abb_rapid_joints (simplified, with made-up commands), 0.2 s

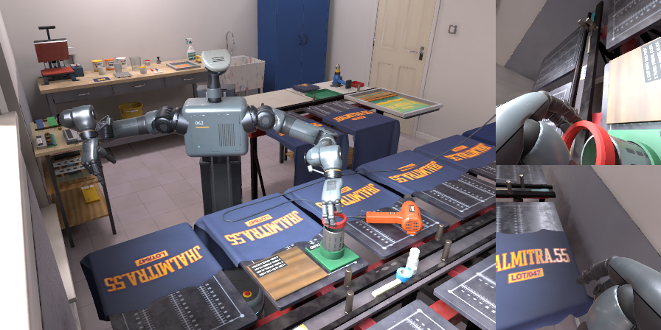R joints -17 75 44 107 -89 97 -154, 395 -404 302, -23 33 -92, 93 -22 -31, 71, tips 17 -13 122, 29 105 124, 6 44 75, -13 40 67. L joints 4 70 0 114 59 -65 -1, 562 432 173, 9 24 -97, -93 37 1, 76, tips 16 0 124, 28 -92 125, 6 -94 125, -13 -42 57. Torso joints 692. Base. Camera 1681 110 937, -90 2 -44, 3 100 -2
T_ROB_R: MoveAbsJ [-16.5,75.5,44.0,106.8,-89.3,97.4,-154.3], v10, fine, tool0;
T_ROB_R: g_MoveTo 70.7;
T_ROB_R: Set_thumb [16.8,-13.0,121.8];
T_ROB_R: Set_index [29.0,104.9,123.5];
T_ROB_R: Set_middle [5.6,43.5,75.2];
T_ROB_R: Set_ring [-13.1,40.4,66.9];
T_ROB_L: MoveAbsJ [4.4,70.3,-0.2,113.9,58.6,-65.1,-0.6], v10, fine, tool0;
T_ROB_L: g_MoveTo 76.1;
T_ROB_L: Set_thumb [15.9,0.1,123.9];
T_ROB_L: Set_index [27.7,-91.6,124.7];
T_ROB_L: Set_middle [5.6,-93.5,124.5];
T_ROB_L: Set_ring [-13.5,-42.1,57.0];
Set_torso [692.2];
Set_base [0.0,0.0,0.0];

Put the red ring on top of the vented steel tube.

T_ROB_R: MoveAbsJ [-16.6,75.4,44.0,106.9,-89.4,97.4,-154.3], v10, fine, tool0;
T_ROB_R: g_MoveTo 70.8;
T_ROB_R: Set_thumb [16.8,-12.7,121.9];
T_ROB_R: Set_index [29.1,105.0,123.5];
T_ROB_R: Set_middle [5.6,44.1,75.4];
T_ROB_R: Set_ring [-13.0,40.4,66.8];
T_ROB_L: MoveAbsJ [4.0,70.4,0.1,113.8,58.7,-65.1,-0.8], v10, fine, tool0;
T_ROB_L: g_MoveTo 61.2;
T_ROB_L: Set_thumb [21.3,-47.9,116.9];
T_ROB_L: Set_index [25.7,-66.4,122.8];
T_ROB_L: Set_middle [5.6,-70.4,120.7];
T_ROB_L: Set_ring [-13.4,-42.7,56.4];
